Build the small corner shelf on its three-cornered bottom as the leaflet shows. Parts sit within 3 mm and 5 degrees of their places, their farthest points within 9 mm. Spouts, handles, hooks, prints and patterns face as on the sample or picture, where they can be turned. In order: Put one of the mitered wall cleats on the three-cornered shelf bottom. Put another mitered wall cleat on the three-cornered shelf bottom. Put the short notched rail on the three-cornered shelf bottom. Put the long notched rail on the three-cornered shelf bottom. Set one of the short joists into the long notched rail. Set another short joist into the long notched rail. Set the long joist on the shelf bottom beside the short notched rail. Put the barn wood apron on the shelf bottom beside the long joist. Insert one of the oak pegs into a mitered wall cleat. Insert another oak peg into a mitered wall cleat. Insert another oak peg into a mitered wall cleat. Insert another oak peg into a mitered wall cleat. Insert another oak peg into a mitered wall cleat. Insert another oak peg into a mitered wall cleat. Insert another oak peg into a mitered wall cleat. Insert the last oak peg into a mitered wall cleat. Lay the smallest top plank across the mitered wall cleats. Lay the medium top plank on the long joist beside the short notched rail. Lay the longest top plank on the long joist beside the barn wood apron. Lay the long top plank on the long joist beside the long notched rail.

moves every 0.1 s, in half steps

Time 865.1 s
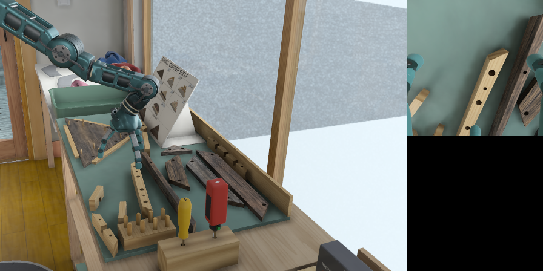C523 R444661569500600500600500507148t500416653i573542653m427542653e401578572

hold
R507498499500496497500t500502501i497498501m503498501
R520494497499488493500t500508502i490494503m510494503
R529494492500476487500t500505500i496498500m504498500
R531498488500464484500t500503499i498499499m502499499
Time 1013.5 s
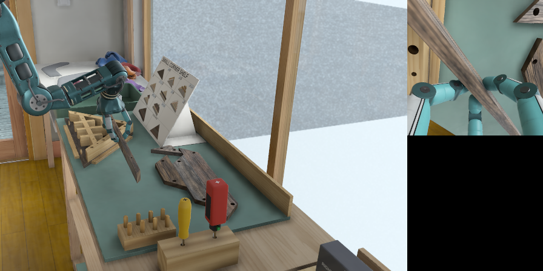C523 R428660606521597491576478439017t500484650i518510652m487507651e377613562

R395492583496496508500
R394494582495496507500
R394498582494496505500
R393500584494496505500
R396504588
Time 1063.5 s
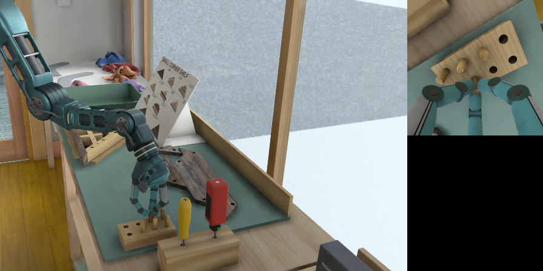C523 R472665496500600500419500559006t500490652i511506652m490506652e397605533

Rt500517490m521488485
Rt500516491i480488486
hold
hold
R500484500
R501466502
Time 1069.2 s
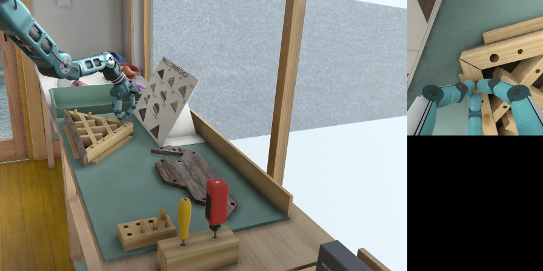C523 R424666667497600500409497460005t500491651i510506651m490506652e382596601

hold
R498512497
hold
hold
R499506498500500500500
R502500499t500515492i479488486m522488485
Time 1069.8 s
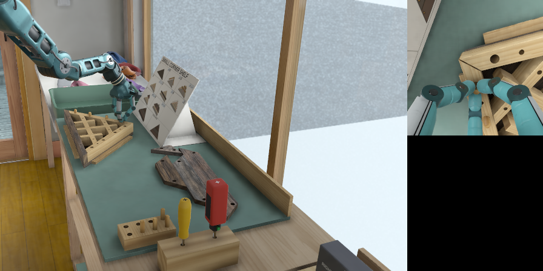C523 R424666667498600500409498460005t500491651i510506651m490506652e382596601

Rt500505498i492496496m508496496
R500500500t500499500i501500500m499500500
hold
Rt500498499i501501499m499501499
Rt500498499i501501499m499501499
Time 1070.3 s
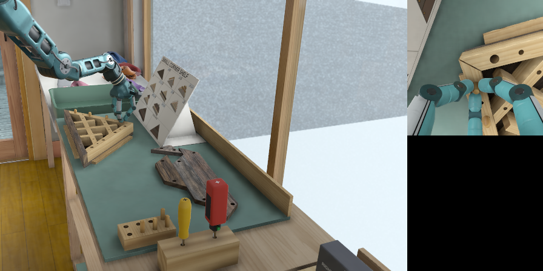C523 R424666667498600500409498460010t500488652i513507652m488507652e382596601

Rt500496500i503502500m497502500
Rt500497500i503502500m497502500
Rt500497500i502501500
Rt500498500
R502496499t500497501i501501501m498501501
R502482499t500497501
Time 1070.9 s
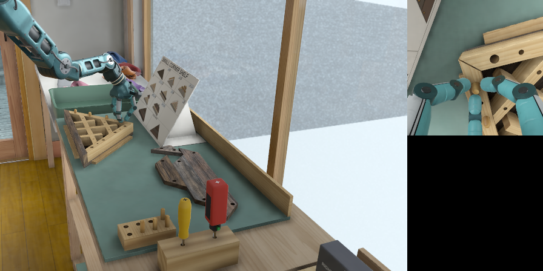C523 R424666667498600500409498460018t500483652i515509651m485509652e382596600

R503466495500502500500
R516460469500508500500
R532466434498514501500
R540482399497522502500
R542496382497526505500
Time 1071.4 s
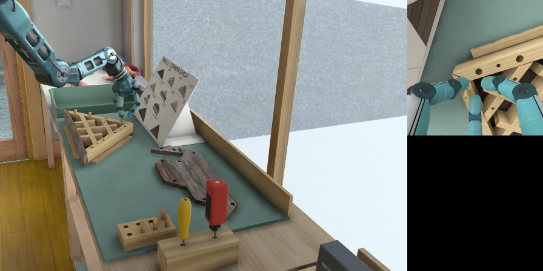C523 R429658655497600500405497468021t500481652i516509652m484509653e382602592

R540506374497526505500
R537506373497526502500
R535504373496526501500
R536502375497526500500
R537502373497526500500
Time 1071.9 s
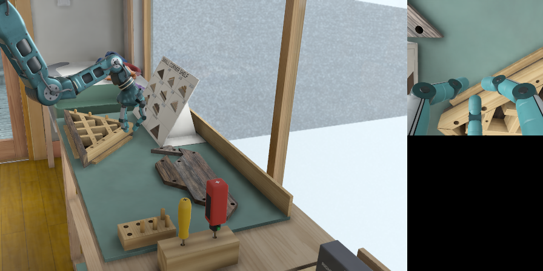C523 R438659622494600499401494491021t500481652i516509652m484509653e380610573

R537502373497526500500
R537502373497528500500
R535502373497528500500
R532500373497526500500
R532500373497526500500
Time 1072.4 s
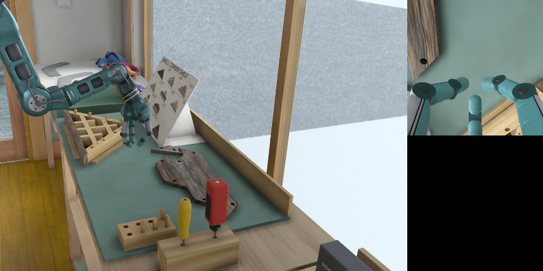C523 R448660590494600500401494516021t500481652i516509652m484509653e377614561

R531500371496526498500
R531500371496528498500
R529500372496528498500
R529498372499526498500
R528498371498526497500
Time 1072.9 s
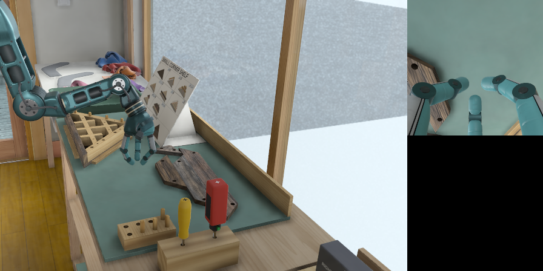C523 R455659556495600500408495539021t500481652i516509652m484509653e378614553

R526498372498526497500
R525498370496526498500
R527496369498526497500
R525496370498526497500
R526496372499526496500
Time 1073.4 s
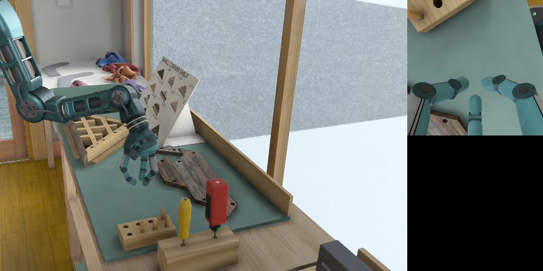C523 R462659523497600500419497559021t500481652i516509652m484509653e385612545

R523494372499526496500
R522494373499524496500
R518494381499522496500
R514494395498520497500
R511494420499516498500
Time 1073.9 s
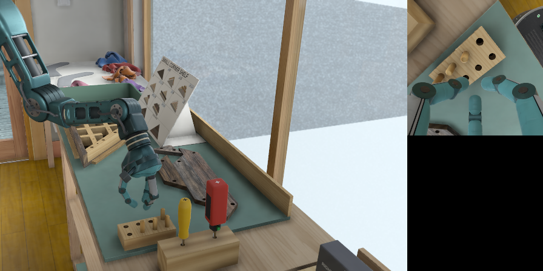C523 R467658492500600501433499575021t500481652i516509652m484509653e396606533

R509496447499512498500
R504498473
hold
hold
hold
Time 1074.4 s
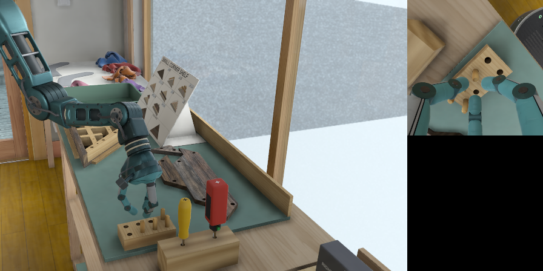C523 R468657484500600500438500578021t500481652i516509652m484509653e398603529

hold
hold
hold
hold
R500498500e502512499
Re502522499
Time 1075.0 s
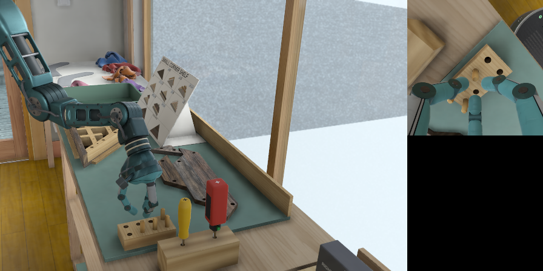C523 R468657484500600500437500578021t500481652i516509652m484509653e398604529

R500498500e503530498
Re506532498
Re506536498
Re508538497
Re509536495
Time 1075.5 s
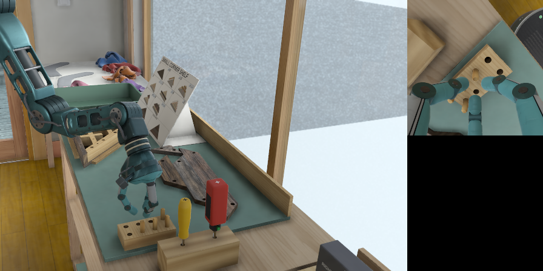C523 R468657484501600500437500578021t500481652i516509652m484509653e399613529

Re509534495
Re509532495
Re509528495
R500500500e508522497
Re506514498
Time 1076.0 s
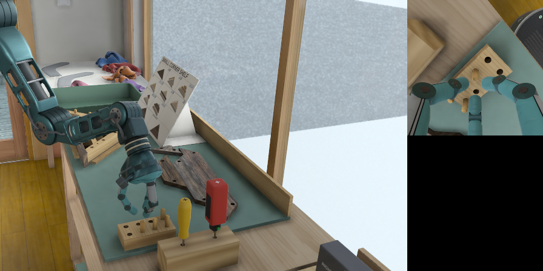C523 R468657484500600500437500578021t500481652i516509652m484509653e401621528

R500502500
hold
hold
R498512501
R500524503
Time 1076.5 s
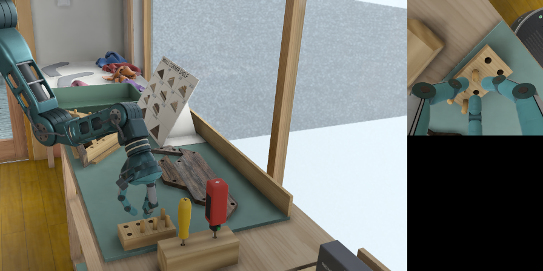C523 R468658484500600500437500578021t500481652i516509652m484509653e401622528

R501532502
R501532502
R500528500
R500522500
R500512500
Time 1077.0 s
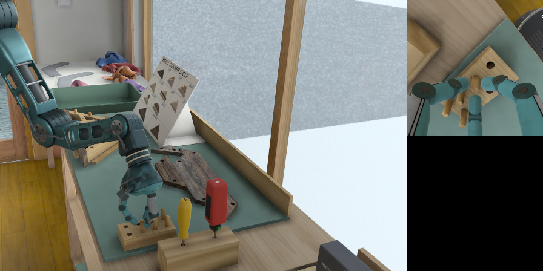C523 R468665484500600500437500578021t500481652i516509652m484509653e400623528

hold
hold
Rt500502500i498499500m503498500
Rt500505500i496498500m505497500
hold
Rt500505500i496498500m505497500
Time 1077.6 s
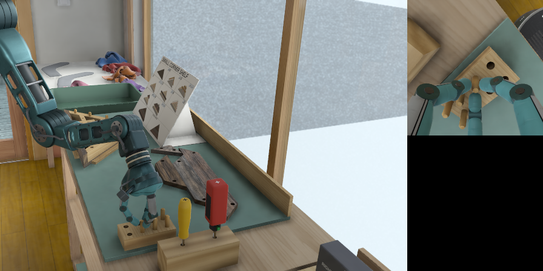C523 R468665484500600500437500578013t500486652i513508652m488507653e400623529

Rt500505500i496497500m505497500
Rt500505500i496497500m505497500
Rt500503499i496498498m505497498
Rt500509494i488493492m513493491
Rt500515491i480489486m520489485
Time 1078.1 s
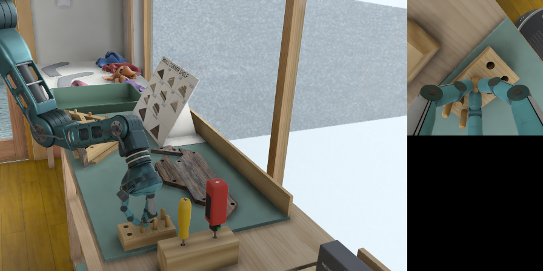C523 R468665484500600500437500578007t500488652i511506652m491505653e400623529

Rt500516490i479488485m521488484
hold
Rm520489486
hold
hold
R500482500
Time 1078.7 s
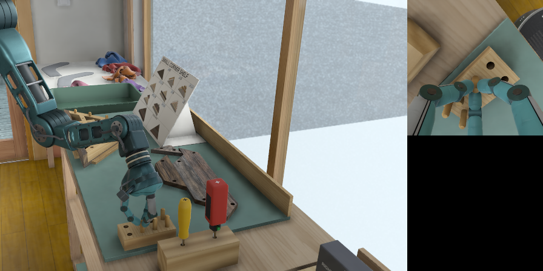C523 R468665484500600500437500578006t500489652i511506652m491505652e400623529

R498464501
R500448510498498501500
R498446530500494503500
R495462571500486503500
R489484608500478503500
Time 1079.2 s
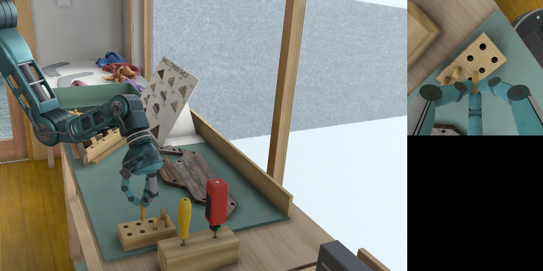C523 R467655494499600499432500574006t500489652i511506652m491505652e401623531

R480500633500472503500
R474504638500472503500
R470506639501472504500
R470502636502470503500
R473498636502470503500
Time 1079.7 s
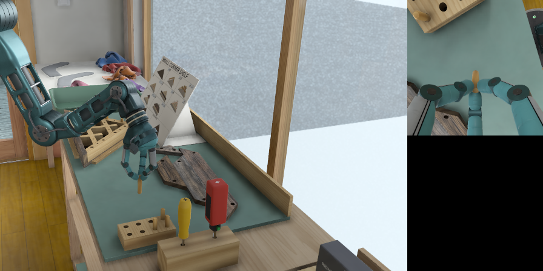C523 R461655526498600498417499556006t500489652i511506652m491505652e391630545

R477496638502470503500
R475496640502470503500
R472498639503470500500
R470498636503470500500
R468496637503468500500
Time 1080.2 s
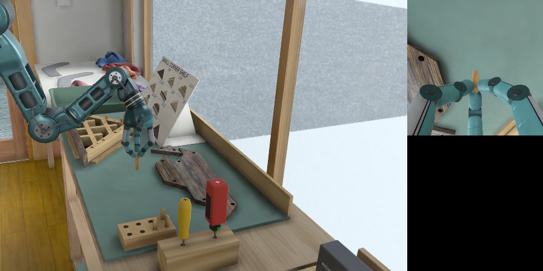C523 R453654564497600498405498530006t500489652i511506652m491505652e385632556

R468496637504468502500
R468496637503468500500
R468496637503470500500
R467496636503470500500
R464496635503470500500
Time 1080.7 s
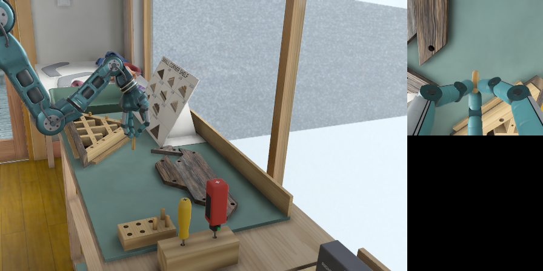C523 R445653600498600498400498502006t500489652i511506652m491505652e384631567

R460496634503470500500
R462494635503470500500
R464492635503470500500
R466488634504470499500
R465486633503470498500
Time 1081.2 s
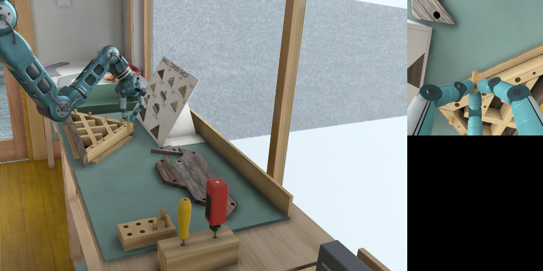C523 R435651634498600499403498476006t500489652i511506652m491505652e384626583

R463490624503472498500
R463496608503476498500
R471510576502482499500
R482520545502490499500i480487486
R494518518503496500500i480487486
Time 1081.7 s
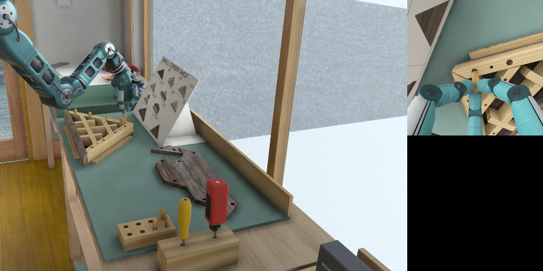C523 R428653655500600499408500460006t500489652i511506652m491505652e383620595

Ri480487486
Ri480487486
Ri480487486
R500500500i480487486
R497504500500500497500i480487486
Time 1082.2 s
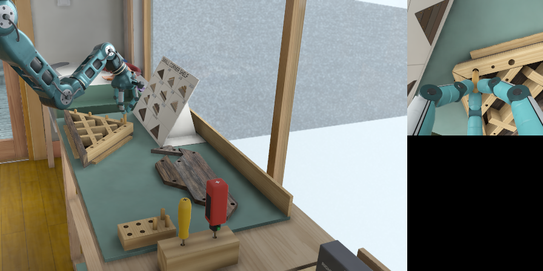C523 R428653656500600500408500460006t500489652i511506652m491505652e383620595

R497510500i481487486
R497514500i481487486
R498514501502500499500i481487486
R500510500i481487486
Ri481487486
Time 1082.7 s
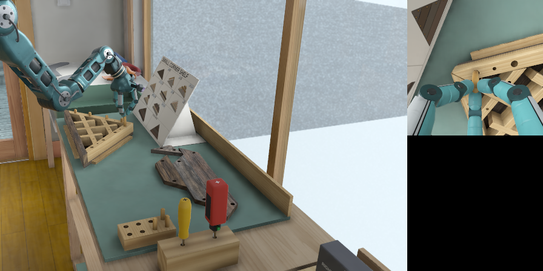C523 R428656656502600501408502460006t500489652i511506652m491505652e382621593

Ri481487486
Ri481487486
R499502498t500518489i477485483m523487483
R499512498t500520488i475483480m525485480
R500522500501500502500t500521487i474483479m526485479
R500530500i474483479
R500536500i474483479m526485480
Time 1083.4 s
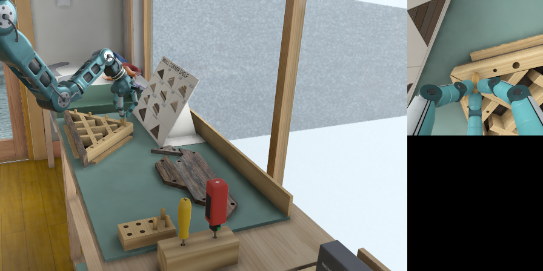C523 R428659656501600502408502460005t500489651i510506651m492505652e381622592

R500540500i474483480
R499540498i474483480
R499538498i474483480
R499534498i474483480
R499524498i474483480
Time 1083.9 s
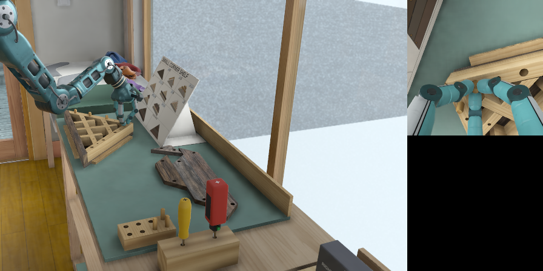C523 R428666656501600502408502460005t500489651i510506651m492505652e381623591

Ri474483480
Ri474483480
Ri474483479
Ri474483480
R499506498i475483480
R499502498500500500500t500516491i480487486m520488486
R500500500t500506497i493495496m507496496
Rt500499500i501500500m499500500
